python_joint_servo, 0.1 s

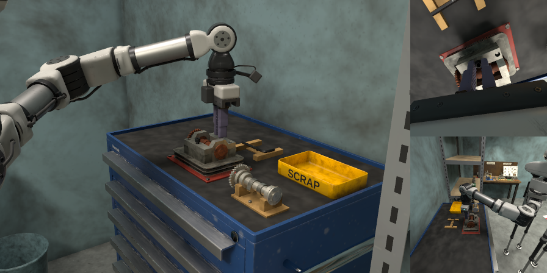R joints -30 100 78 83 81 103 159, 791 -121 1042, 0 0 -100, -56 -83 0, 12. Torso joints 635. Base. Camera -35 -618 1357, 79 52 -32, 55 -84 -1
arm.servo_j([-0.524, 1.737, 1.369, 1.457, 1.422, 1.790, 2.774])
arm.gripper.move(0.012)
torso.move(0.635)
base.move(0.000, 0.000, 0.000)

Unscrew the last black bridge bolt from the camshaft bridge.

arm.servo_j([-0.527, 1.750, 1.383, 1.457, 1.408, 1.777, 2.471])
arm.gripper.move(0.000)
